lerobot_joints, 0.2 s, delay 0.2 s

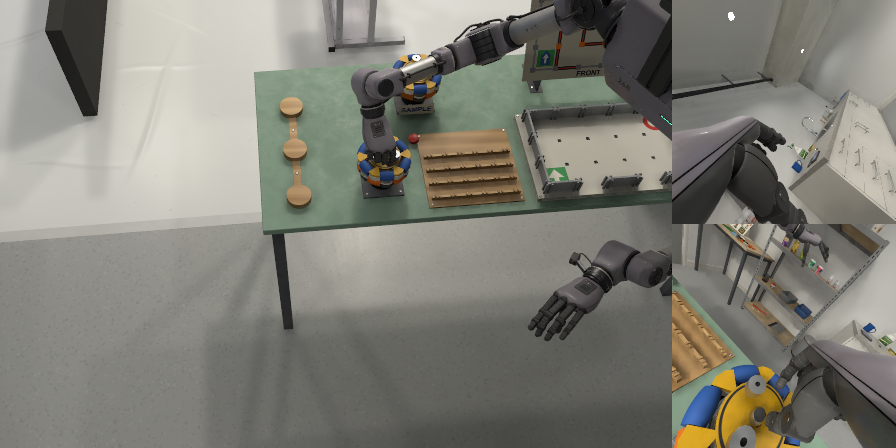R joints 10 38 81 74 -86 -80, 432 -430 953, -1 0 -100, 27 96 0, 18, tips 16 22 125, 22 68 125, 5 44 74, -11 40 66, -27 37 59. L joints -18 8 125 159 25 -167, 484 217 1095, 72 25 -65, -69 13 -71, 96, tips 15 12 123, 26 -105 124, 5 -106 125, -16 -106 122, -40 -102 103. Torso joints 632. Base. Camera 1226 440 2556, -30 -41 -86, -82 58 1
{"right_j1.pos": 9.8, "right_j2.pos": 38.4, "right_j3.pos": 81.2, "right_j4.pos": 74.2, "right_j5.pos": -86.3, "right_j6.pos": -79.8, "right_grip.pos": 19, "right_thumb_x.pos": 15.9, "right_thumb_y.pos": 22.4, "right_thumb_z.pos": 124.7, "right_index_x.pos": 22.3, "right_index_y.pos": 67.6, "right_index_z.pos": 125.3, "right_middle_x.pos": 5.0, "right_middle_y.pos": 43.6, "right_middle_z.pos": 74.1, "right_ring_x.pos": -11.3, "right_ring_y.pos": 40.4, "right_ring_z.pos": 66.2, "right_little_x.pos": -27.0, "right_little_y.pos": 37.4, "right_little_z.pos": 59.3, "left_j1.pos": -18.1, "left_j2.pos": 8.1, "left_j3.pos": 125.1, "left_j4.pos": 158.5, "left_j5.pos": 25.0, "left_j6.pos": -167.1, "left_grip.pos": 100, "left_thumb_x.pos": 15.0, "left_thumb_y.pos": 12.0, "left_thumb_z.pos": 123.1, "left_index_x.pos": 25.9, "left_index_y.pos": -105.4, "left_index_z.pos": 124.4, "left_middle_x.pos": 5.0, "left_middle_y.pos": -106.2, "left_middle_z.pos": 125.3, "left_ring_x.pos": -16.1, "left_ring_y.pos": -106.3, "left_ring_z.pos": 121.7, "left_little_x.pos": -39.7, "left_little_y.pos": -102.0, "left_little_z.pos": 103.2, "t1.pos": 631.9, "forward.pos": 0.0, "left.pos": 0.0, "turn_left.pos": 0.0}

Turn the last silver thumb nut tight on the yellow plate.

{"right_j1.pos": 15.1, "right_j2.pos": 39.0, "right_j3.pos": 72.6, "right_j4.pos": 74.3, "right_j5.pos": -88.3, "right_j6.pos": -85.0, "right_grip.pos": 15, "right_thumb_x.pos": 15.3, "right_thumb_y.pos": 25.6, "right_thumb_z.pos": 124.3, "right_index_x.pos": 22.2, "right_index_y.pos": 67.6, "right_index_z.pos": 125.3, "right_middle_x.pos": 5.0, "right_middle_y.pos": 43.7, "right_middle_z.pos": 73.8, "right_ring_x.pos": -11.4, "right_ring_y.pos": 40.5, "right_ring_z.pos": 66.1, "right_little_x.pos": -27.4, "right_little_y.pos": 37.8, "right_little_z.pos": 58.7, "left_j1.pos": -17.8, "left_j2.pos": 7.9, "left_j3.pos": 125.0, "left_j4.pos": 158.6, "left_j5.pos": 24.9, "left_j6.pos": -167.3, "left_grip.pos": 100, "left_thumb_x.pos": 15.0, "left_thumb_y.pos": 12.0, "left_thumb_z.pos": 123.1, "left_index_x.pos": 25.9, "left_index_y.pos": -105.4, "left_index_z.pos": 124.4, "left_middle_x.pos": 5.0, "left_middle_y.pos": -106.2, "left_middle_z.pos": 125.3, "left_ring_x.pos": -16.1, "left_ring_y.pos": -106.3, "left_ring_z.pos": 121.7, "left_little_x.pos": -39.7, "left_little_y.pos": -102.0, "left_little_z.pos": 103.2, "t1.pos": 631.9, "forward.pos": 0.2, "left.pos": 0.0, "turn_left.pos": 0.0}
